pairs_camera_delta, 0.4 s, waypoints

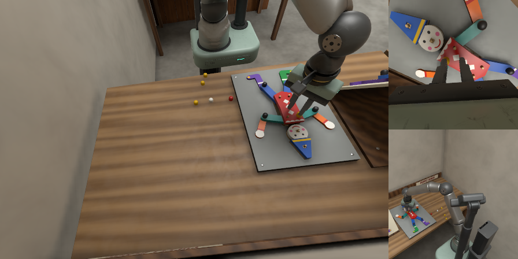R 305 -65 529, 10 51 85, -69 -58 43, 24. Camera 517, -9 -50 -86

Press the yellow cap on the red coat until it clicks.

position x=-45 y=-18 z=-3 rotation rx=+0.9 ry=-0.6 rz=+0.3
